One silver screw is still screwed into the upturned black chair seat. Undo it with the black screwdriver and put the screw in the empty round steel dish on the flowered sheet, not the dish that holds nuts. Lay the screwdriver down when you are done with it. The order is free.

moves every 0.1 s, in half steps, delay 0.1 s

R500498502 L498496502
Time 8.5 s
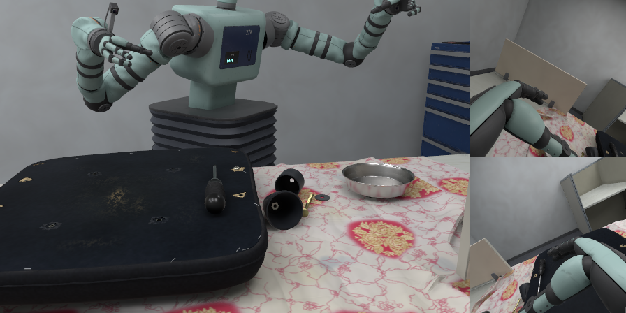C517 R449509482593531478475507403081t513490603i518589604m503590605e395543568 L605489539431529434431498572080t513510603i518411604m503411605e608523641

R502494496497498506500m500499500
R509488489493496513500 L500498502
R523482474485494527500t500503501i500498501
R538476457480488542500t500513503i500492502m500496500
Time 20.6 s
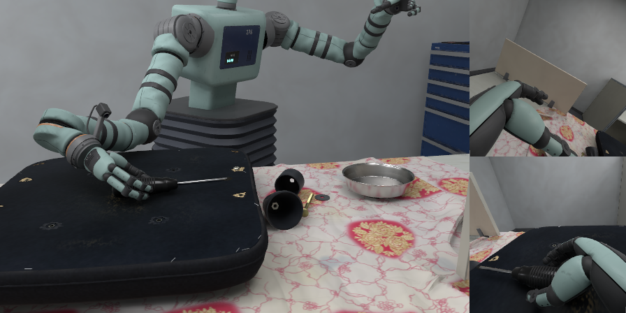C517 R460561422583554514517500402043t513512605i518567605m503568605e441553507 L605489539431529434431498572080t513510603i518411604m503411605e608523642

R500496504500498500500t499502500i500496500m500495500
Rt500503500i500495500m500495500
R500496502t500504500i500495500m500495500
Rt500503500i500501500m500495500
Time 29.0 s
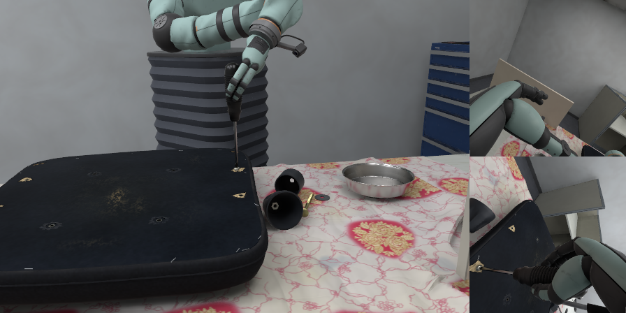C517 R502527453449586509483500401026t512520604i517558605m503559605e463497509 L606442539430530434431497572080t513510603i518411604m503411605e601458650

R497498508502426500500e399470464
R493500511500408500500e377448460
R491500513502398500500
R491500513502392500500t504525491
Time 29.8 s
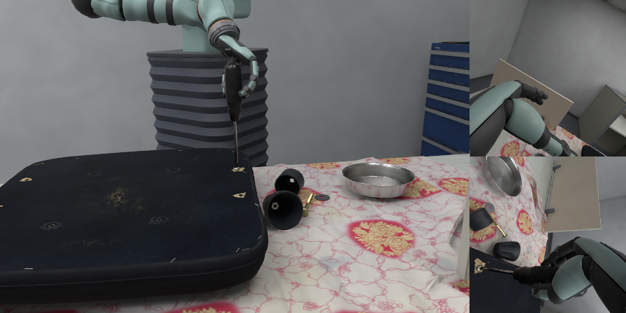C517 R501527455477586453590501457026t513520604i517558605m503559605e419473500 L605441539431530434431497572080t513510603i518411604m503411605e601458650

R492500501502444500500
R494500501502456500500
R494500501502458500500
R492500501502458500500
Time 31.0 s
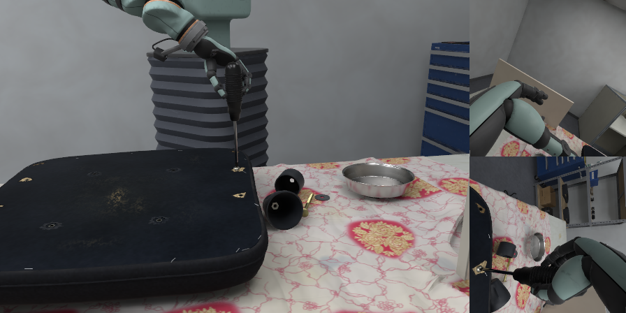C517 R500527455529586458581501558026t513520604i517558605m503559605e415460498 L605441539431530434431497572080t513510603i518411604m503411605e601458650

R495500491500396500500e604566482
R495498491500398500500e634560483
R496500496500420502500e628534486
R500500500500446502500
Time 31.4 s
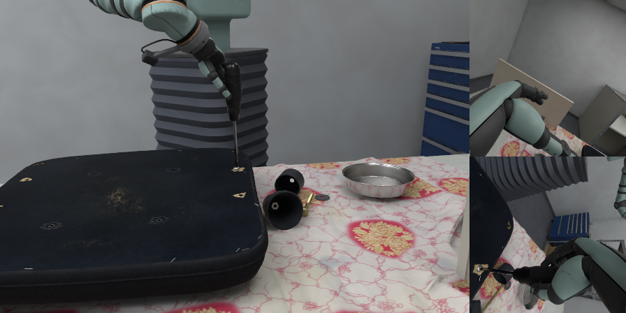C517 R499526454550586487523501597026t513520604i518558605m503559605e435473495 L605441538431530434431497572080t513510603i518411604m503411605e601458650

R500500504500470502500
hold
R498500502498498502500
hold
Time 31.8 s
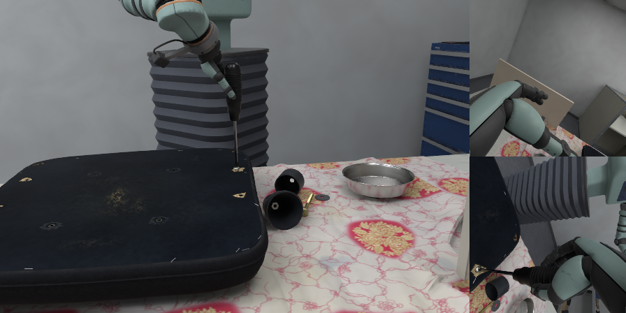C517 R499527454551586501498500600026t512520604i518558605m503559605e448473493 L606441539431530434431497572080t513510603i518411604m503411605e601458650

R500500502
hold
hold
R498490502
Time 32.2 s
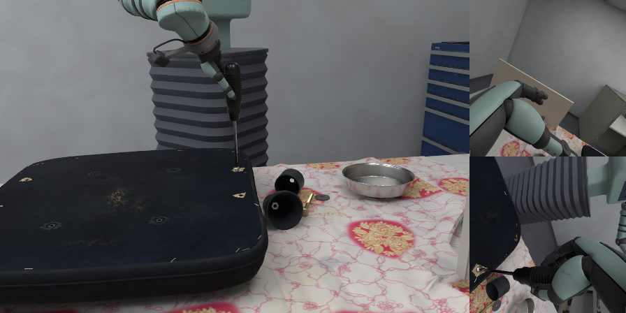C517 R499527454551586500498501600026t512520604i518558605m503559605e448473493 L605441539431530434431497572080t513510603i518411604m503411605e601458650

R498484504500502500500
R499484506500518500500e465510505
R499484508500542500500e432520514
R499482510500574500500
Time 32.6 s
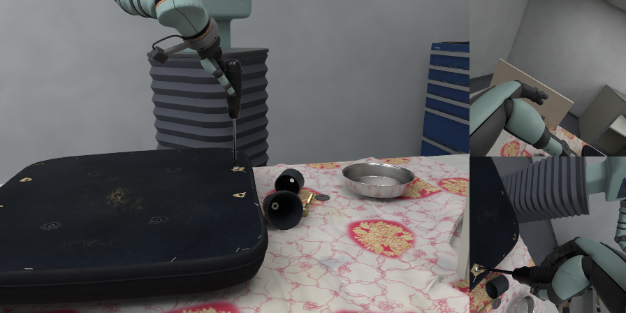C517 R499525454550586498503501600026t513520604i518558605m503559605e444474494 L606442538430530435431497572080t513510603i518411604m503411605e601458650

R501480512498598500500
R503484514498610498500
R507486513498612498500
R509490509498602498500
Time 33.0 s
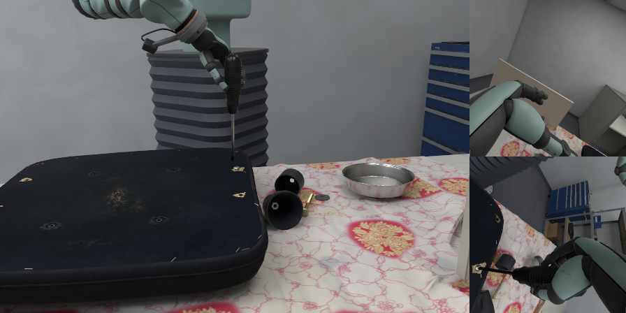C517 R499523454536587466565502576026t513520604i518558605m503559605e419476501 L605441539431530435431497572080t513510603i518411604m503411605e601458650

R511494507498588496500e468460503
R513496509500582496500e491512509
R513496507500588496500e517588528
R510494501496600498500e547614531
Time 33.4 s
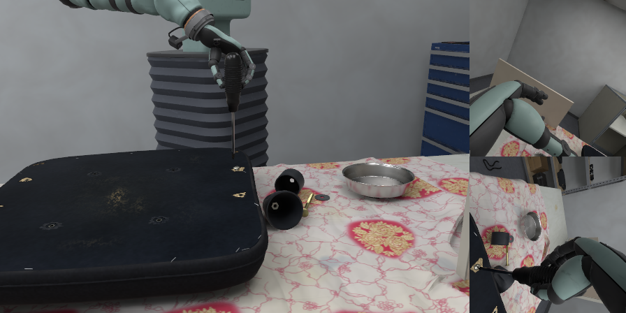C517 R500522455506587450599502516026t513520604i518558605m503559605e411472504 L605442539430530435431497572080t513510603i518411604m503411605e601458650

R506492497496610498500e580606522 L497496506
R509492495496614498500e613594517
R511494493498616500500e641586522
R511494493498616502500
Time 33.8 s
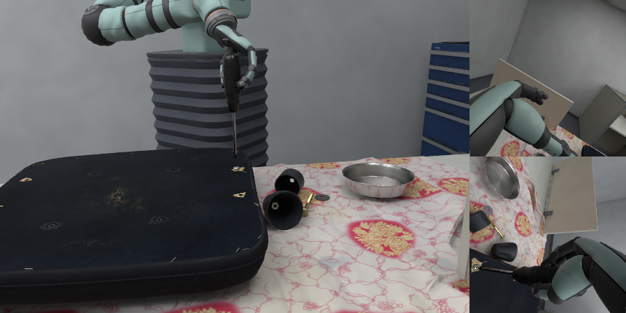C517 R501522455470587460581501441026t513520604i518558605m503559605e426494509 L605441539431530434431497572080t513510603i518411604m503411605e601458650

R507494493498616502500
R505494494498610502500
R504496500500586502500
R502496502500558504500
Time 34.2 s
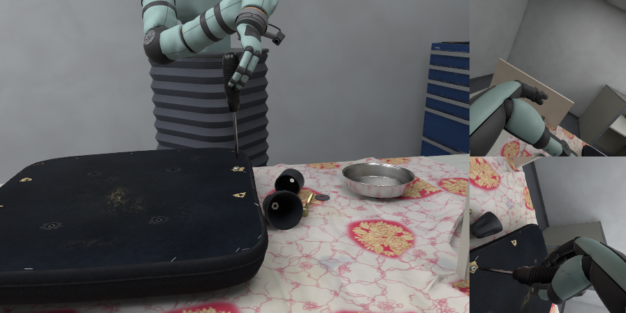C517 R501522453451587496508501400026t513520604i518558605m503559605e461505516 L606442539431530434431497572080t513510603i518411604m503411605e601458650

R500496502500532504500t502524492m500491497
hold
hold
R498496502
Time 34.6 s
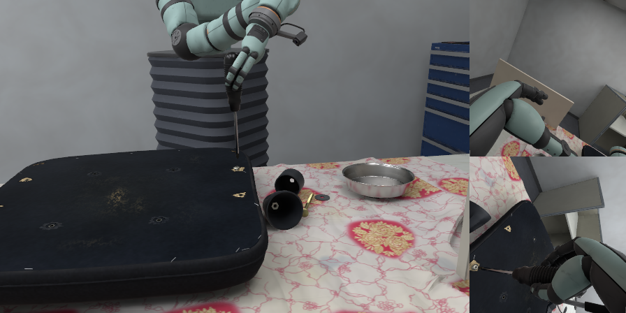C517 R502522453450586511480501402026t513520604i518558605m503559605e473503518 L606441539431530434431497572080t513510603i518411604m503411605e601458650

hold
hold
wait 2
R498498502
hold
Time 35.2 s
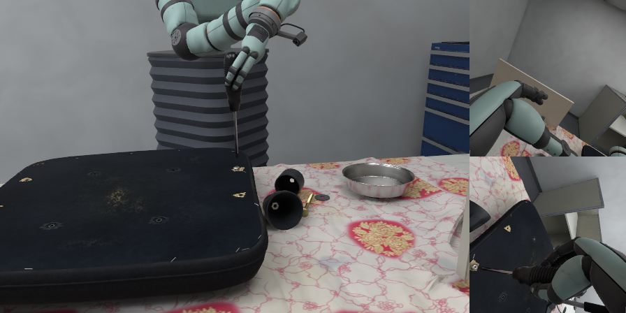C517 R502522453450586511481501402026t513520604i518558605m502559605e473503518 L606441539430530434431497572080t513510603i518411604m503411605e601458650

hold
hold
R498504502498500500500
R498510502
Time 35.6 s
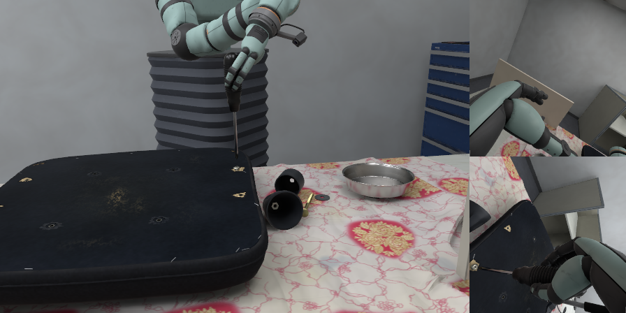C517 R502522453450586510481501402026t513520604i518558605m502559605e473503518 L605441539430530434431497572080t513510603i518411604m503411605e601458650

R498510502498500498500
R500508502
R500506502
R500504502t501524492
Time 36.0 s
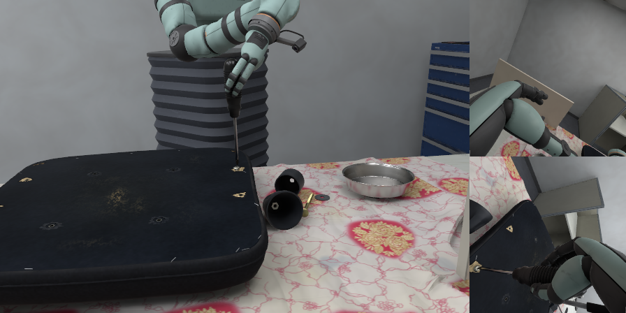C517 R502525453450586510481500402026t513520604i518558605m502559605e472504518 L605441539431530434431497572080t513510603i518411604m503411605e601458650

R498502502
R498500502
R498500502
hold
hold
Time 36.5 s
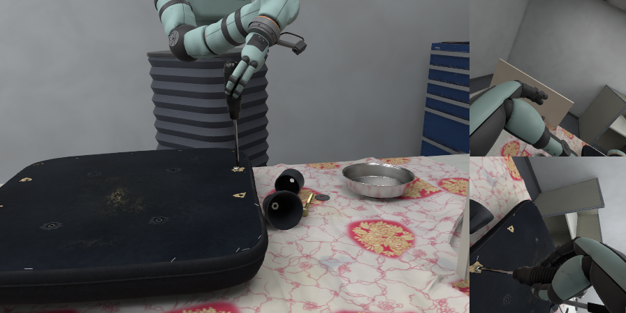C517 R502526453450586509481499402026t512520604i517558605m502559605e471504518 L605441539431530434431497572080t513510603i518411604m503411605e601458650

R498494502
R498490502
R496490502
R496494502
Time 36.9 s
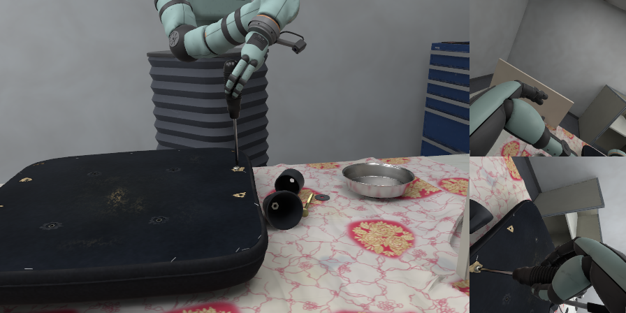C517 R502525453451586510481500402026t512520604i517558605m502559605e472504518 L606442539430530434431497572080t513510603i518411604m503411605e601458650

R496500502e493496493
R498502502
R498502502
hold
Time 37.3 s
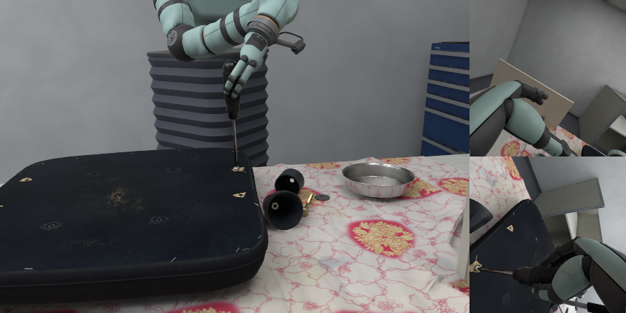C517 R501526453450586509481500402026t512520604i518558605m502559605e470504518 L605441539431530434431497572080t513510603i518411604m503411605e601458650

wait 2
R500494502
R500488502
R500480502500500502500
R500478502
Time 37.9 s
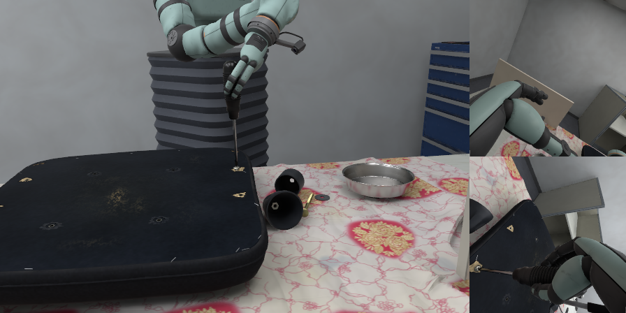C517 R501525453450586510481500402026t512520604i518558605m502559605e471504518 L605441539430530434431497572080t513510603i518411604m503411605e601458650

R500480502500500502500
R500484502
R500490502
hold
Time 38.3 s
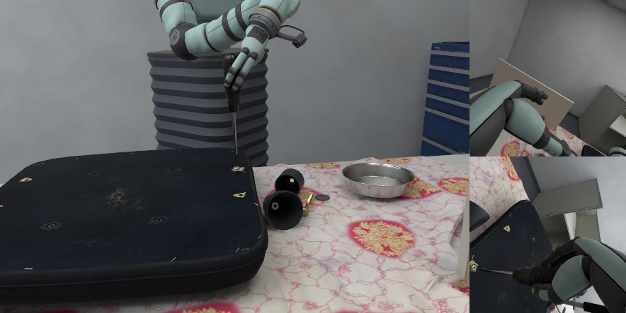C517 R502522453449586510481499402026t512520604i518558605m502559605e472503518 L606441539430530434431497572080t513510603i518411604m503411605e601458650

hold
R498504502
R496512502500498498500
R496512502
